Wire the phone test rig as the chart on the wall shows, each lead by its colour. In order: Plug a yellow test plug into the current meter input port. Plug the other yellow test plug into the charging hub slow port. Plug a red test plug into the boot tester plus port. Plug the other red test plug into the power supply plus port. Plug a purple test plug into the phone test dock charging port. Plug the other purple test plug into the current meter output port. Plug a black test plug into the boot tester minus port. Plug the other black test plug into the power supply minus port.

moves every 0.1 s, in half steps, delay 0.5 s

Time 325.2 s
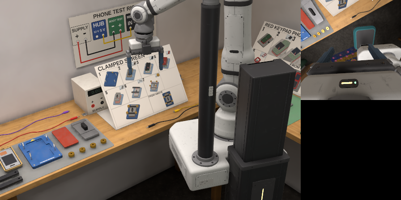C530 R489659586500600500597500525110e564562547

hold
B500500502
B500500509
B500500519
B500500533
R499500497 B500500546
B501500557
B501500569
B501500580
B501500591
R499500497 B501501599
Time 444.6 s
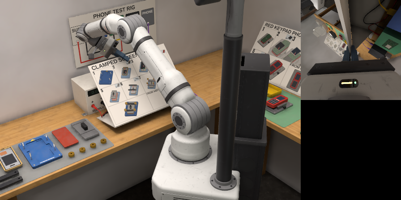C530 R466681663580559490458568561003e477621601

R508502484513502509500
R513504480513502509500
R517504477515500510500
R516504479513500509500
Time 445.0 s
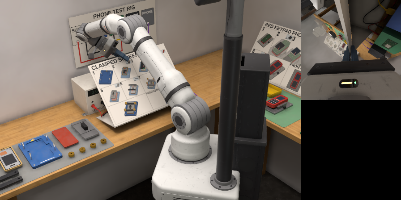C530 R466681663580559491457567561003e477621601

R514504478512500507500
R513504480509500505500
R511504483507500504500
R508504489505500503500
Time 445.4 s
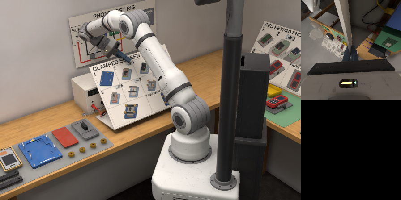C530 R467681660577564496454559566003e481614597

R504504493
R503504495
hold
hold
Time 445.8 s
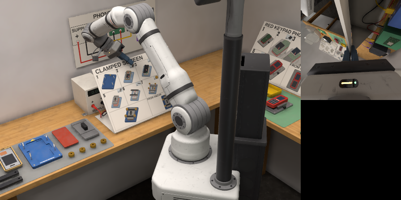C530 R471682656572569502450550571003e485607590

hold
R503506499504502502530
hold
hold
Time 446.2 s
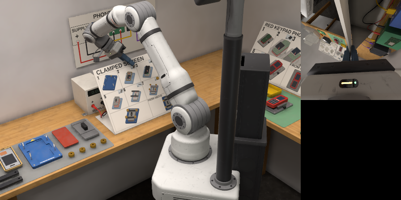C530 R472682654572570503450549571003e486605589

hold
hold
hold
R497496501
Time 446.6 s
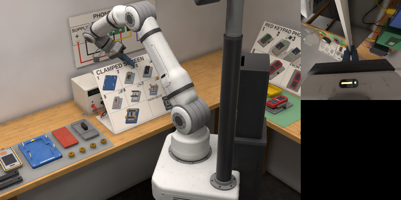C530 R472683654572570503450548572009e487605589

R485484499
R469470499498498499500
R454452498
R446438499498500499500
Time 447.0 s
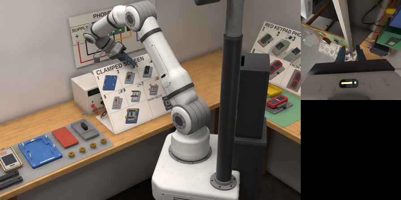C530 R472683654571570504450547573033e487604589

R457426500498500499500
R473422499
R489432499
R498448499
